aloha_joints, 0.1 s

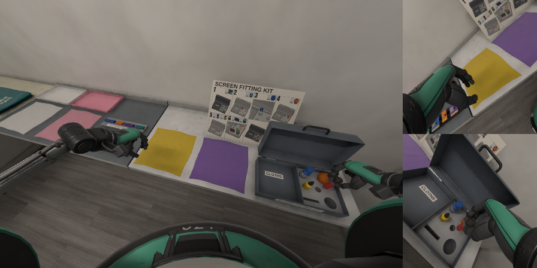R joints -34 19 53 120 58 -72 -29, 252 -508 118, 0 -1 -100, 100 -3 0, 9, tips 16 33 124, 24 56 125, 6 58 125, -10 43 56, -22 42 51. L joints 1 65 -16 129 50 -58 19, 396 226 152, -1 -1 -100, -90 43 0, 27, tips 16 -26 125, 24 -67 125, 7 -68 126, -10 -41 66, -21 -40 59. Torso joints 351. Base. Camera 93 -3 604, 64 -3 -77, -5 -100 0
[0.015, 1.140, -0.278, 2.251, 0.868, -1.006, 0.332, 0.28, 0.016, -0.026, 0.125, 0.024, -0.067, 0.125, 0.007, -0.068, 0.126, -0.010, -0.041, 0.066, -0.021, -0.040, 0.059, -0.589, 0.334, 0.927, 2.099, 1.013, -1.265, -0.512, 0.10, 0.016, 0.033, 0.124, 0.024, 0.056, 0.125, 0.006, 0.058, 0.125, -0.010, 0.043, 0.056, -0.022, 0.042, 0.051, 0.351, 0.000, 0.000, 0.000]

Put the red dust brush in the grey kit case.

[0.015, 1.140, -0.278, 2.251, 0.868, -1.005, 0.333, 0.28, 0.016, -0.026, 0.125, 0.024, -0.067, 0.125, 0.007, -0.068, 0.126, -0.010, -0.041, 0.067, -0.021, -0.040, 0.059, -0.588, 0.309, 0.885, 2.103, 0.982, -1.237, -0.508, 0.00, 0.017, 0.051, 0.118, 0.022, 0.049, 0.122, 0.006, 0.049, 0.121, -0.011, 0.042, 0.056, -0.021, 0.042, 0.051, 0.351, 0.000, 0.000, 0.000]
